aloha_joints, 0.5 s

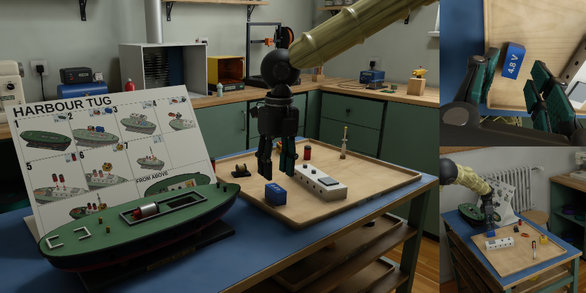R joints 152 43 13 109 -54 -58 62, 673 -411 90, 0 1 -100, -59 -81 0, 46. Torso joints 546. Camera 363 333 407, 50 -81 -31, -85 -53 -1
[2.647, 0.755, 0.222, 1.910, -0.944, -1.018, 1.091, 0.41, 0.546]

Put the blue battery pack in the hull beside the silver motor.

[2.631, 0.748, 0.215, 1.915, -0.954, -0.996, 1.094, 0.41, 0.546]
